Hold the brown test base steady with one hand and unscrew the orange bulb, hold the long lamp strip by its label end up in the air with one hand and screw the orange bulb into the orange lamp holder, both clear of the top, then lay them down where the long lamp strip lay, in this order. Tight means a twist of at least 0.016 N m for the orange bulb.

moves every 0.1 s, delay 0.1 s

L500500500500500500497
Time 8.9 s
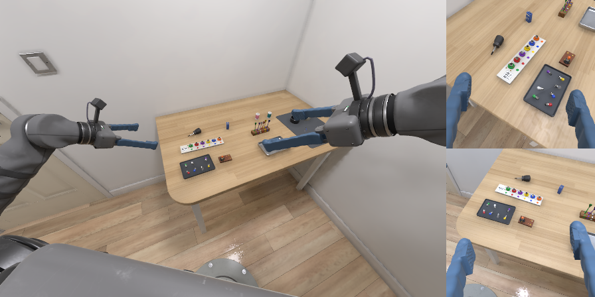C547 R538562327451563560568485571124e640563270 L425597360550561562574508433124e359591251

L506503502499501501500
L515508504498502503491
L526514508496504504500
L535519510495506506500
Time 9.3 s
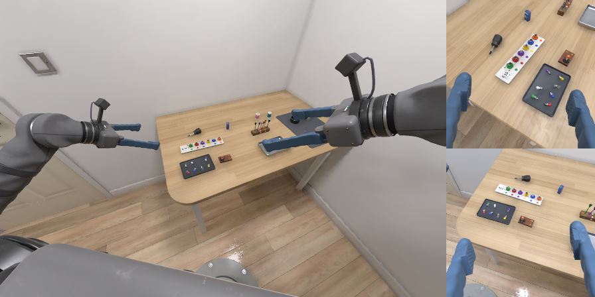C547 R538562327451563560568485571124e640563270 L428599360549562561573509432120e359590252

L540522512494507507494e490450543
L538523511495506507500e493451544
L533521509495505506500e502473541
L529519508495504505500e512505537
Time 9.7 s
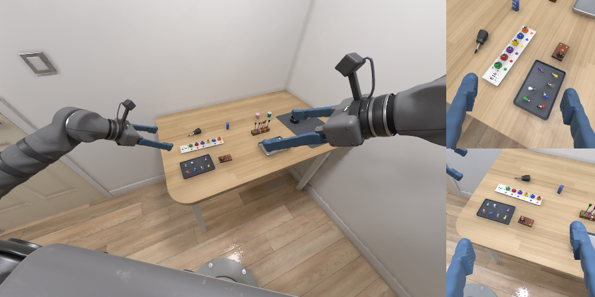C547 R538562327451563560568485571124e640563270 L440605364548569553567510426109e356577265

L530518509496505505494e522530537
L538522511495506506500e532540546
L548527514493508508494e542541556
L556530516492509510500
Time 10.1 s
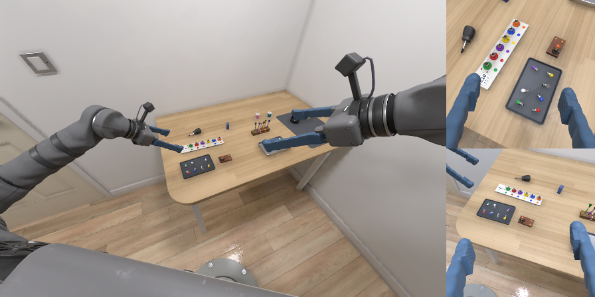C547 R538562327451563560568485571124e640563270 L450612367547575547563509423098e361582276

L561532517492510511494
L562532517492510511500
L562533517492510511494
L561533517492510511500
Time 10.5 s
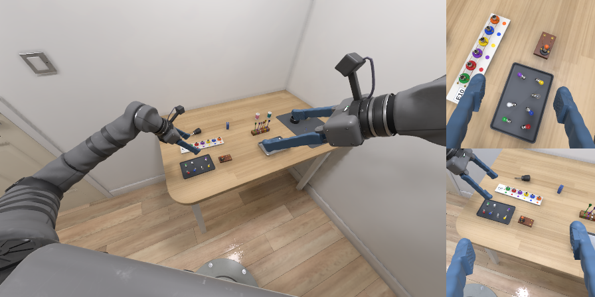C547 R538562327451563560568485571124e640563270 L468622372543583535553508416086e377592296

L561533517492510511494
L561533517492509511500
L561533517492509511494
L560533517492509511500
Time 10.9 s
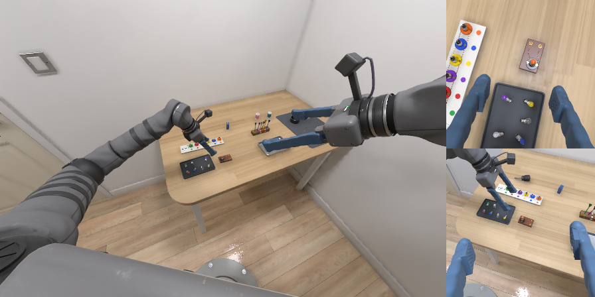C547 R538562327451563560568485571124e640563270 L487632378536591522543505410074e396594313

L559533517492510511497e573484538
L552533515493509510500e567484531
L543533513494507508500e559488522
L528529508
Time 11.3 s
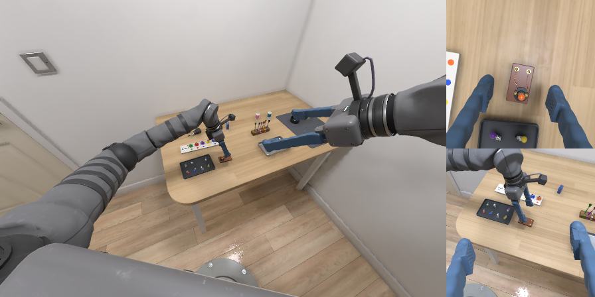C547 R538562327451563560568485571124e640563270 L505643383526596510533501406070e419590325

L516523504
L507514502
L502508501
hold
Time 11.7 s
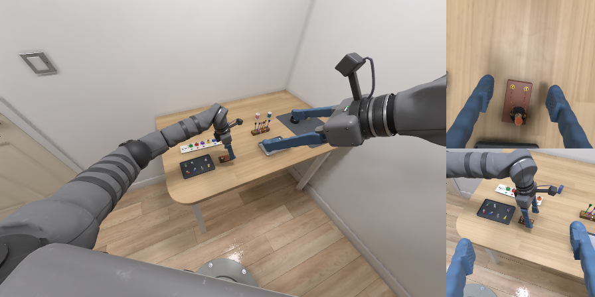C547 R538562327451563560568485571124e640563270 L510650385524597508531500405070e429590328

hold
hold
L500504500500500500495
L500509500500501500490
L500516500
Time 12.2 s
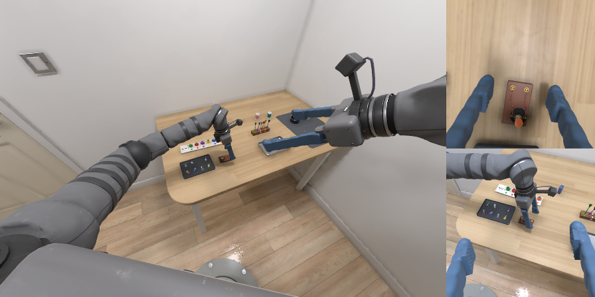C547 R538562327451563560568485571124e640563270 L510651385524597508531500405070e429590327

L500520499
L500520499
L500518500
L500513500
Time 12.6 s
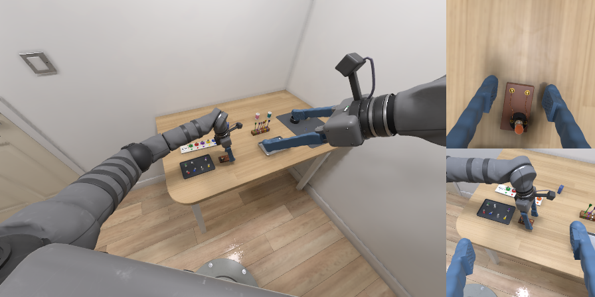C547 R538562327451563560568485571124e640563270 L510656384524597507530500405060e430592327

L500510500
hold
hold
L500502500500500500490
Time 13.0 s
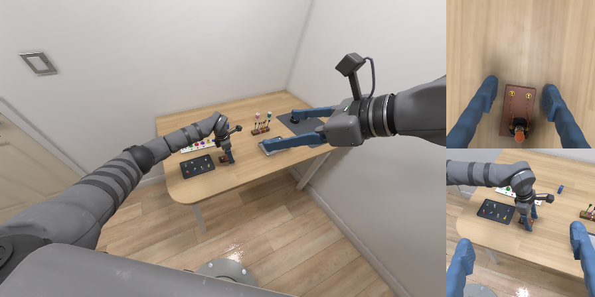C547 R538562327451563560568485571124e640563270 L510659384524597508530500405060e431594326

L500502500500500500490
L500502500500500500490
hold
L500502500500500500490
L500502500500500500490
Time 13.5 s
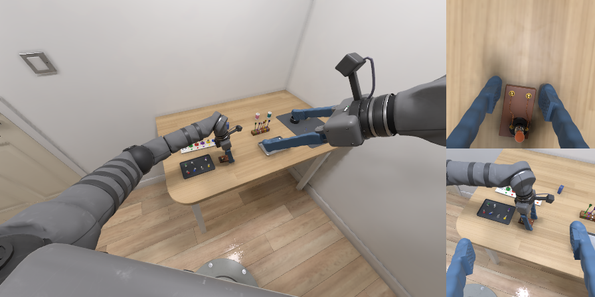C547 R538562327451563560568485571124e640563270 L510659385524597508530500405050e431594326

L500502500500500500490
L500502500500500500490
hold
L500502500500500500492
hold
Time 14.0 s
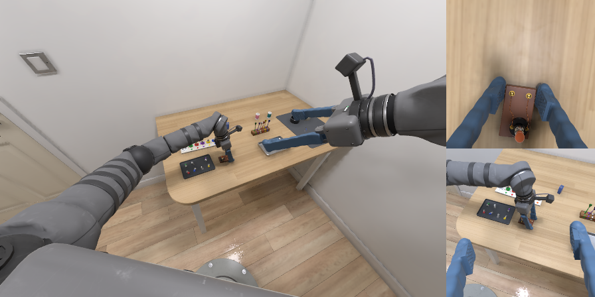C547 R538562327451563560568485571124e640563270 L510659385524597508530500405041e431594326

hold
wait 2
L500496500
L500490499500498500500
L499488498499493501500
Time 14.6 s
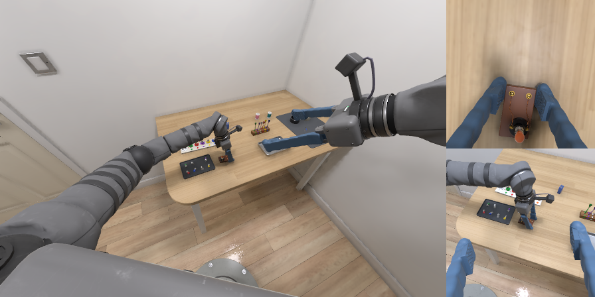C547 R538562327451563560568485571124e640563270 L510659384524597508530500405039e431594326

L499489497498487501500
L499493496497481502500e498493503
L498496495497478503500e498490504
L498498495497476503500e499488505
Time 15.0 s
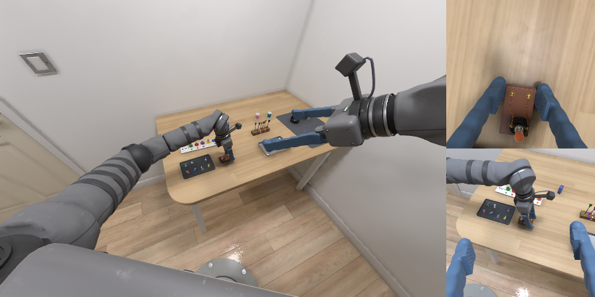C547 R538562327451563560568485571124e640563270 L510656383521597509543499410040e430593326

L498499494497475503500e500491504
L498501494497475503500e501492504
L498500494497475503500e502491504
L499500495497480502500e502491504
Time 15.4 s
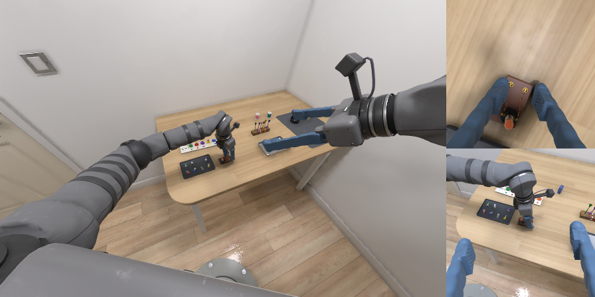C547 R538562327451563560568485571124e640563270 L509656382516598511566498425033e430590328

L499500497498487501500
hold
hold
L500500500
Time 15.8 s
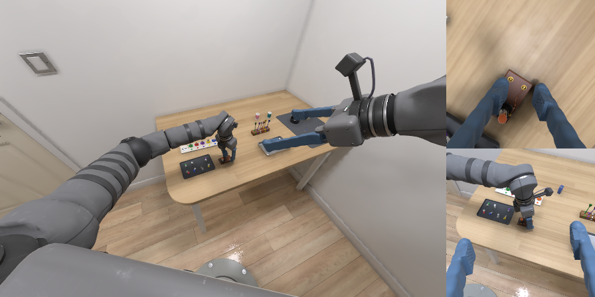C547 R538562327451563560568485571124e640563270 L509656381513599511576497435033e430588329

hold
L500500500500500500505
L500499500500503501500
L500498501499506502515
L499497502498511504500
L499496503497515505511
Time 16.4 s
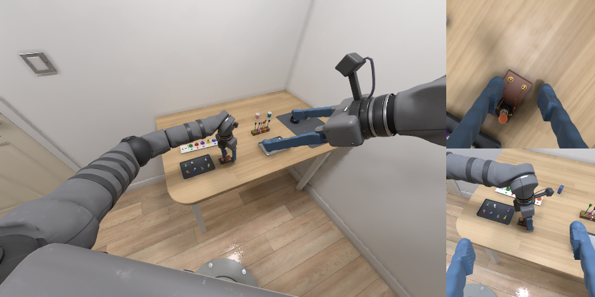C547 R538562327451563560568485571124e640563270 L509655381512599510574498433048e431587329

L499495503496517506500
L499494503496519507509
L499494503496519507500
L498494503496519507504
